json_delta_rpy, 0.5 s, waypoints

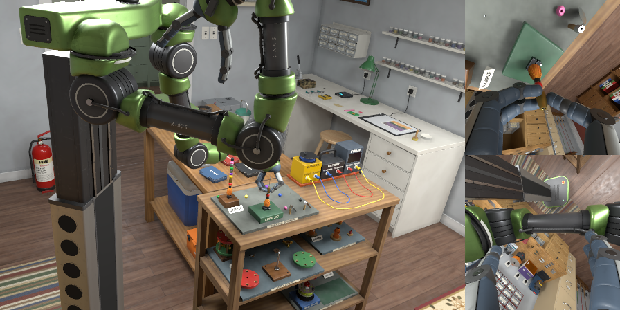R 308 -208 1679, -37 -2 -93, 93 0 -37, 126, tips 0 -75 145, 12 74 147, -12 74 147. L 446 470 993, 12 -40 -91, 92 -29 25, 5, tips 0 13 130, 12 -9 129, -12 -9 131. Base. Camera 573 -1049 1884, -17 88 -44, 97 23 8

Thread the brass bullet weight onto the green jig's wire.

{"right": {"position": {"x": -0.1, "y": -0.4, "z": 0.0}, "rotation": {"roll": 0.1, "pitch": -0.2, "yaw": 0.0}, "thumb": {"thumb_x": 0.0, "thumb_y": 0.5, "thumb_z": 0.2}}, "left": {"position": {"x": -0.4, "y": -0.1, "z": -4.6}, "rotation": {"roll": 0.1, "pitch": 0.0, "yaw": 0.0}, "grip": 0.03, "thumb": {"thumb_x": 0.0, "thumb_y": 0.1, "thumb_z": -0.1}, "index": {"index_x": 0.0, "index_y": 0.0, "index_z": 1.0}}, "base": {"forward": -0.2, "left": 0.4, "turn_left": 0.0}}
